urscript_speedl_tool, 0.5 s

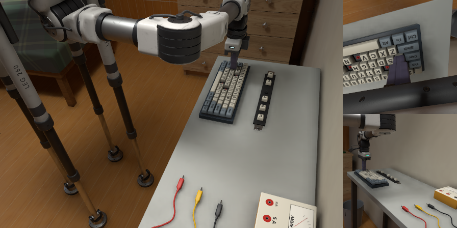R 168 618 873, 0 100 0, 36 0 93, 0. Base. Camera 662, -6 69 72, 100 9 0

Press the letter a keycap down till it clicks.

speedl(in_tool([-0.004, -0.002, -0.041, 0.00, -0.01, 0.00]), a=5)
rq_move(183)
set_base([0.000, 0.000, 0.000])
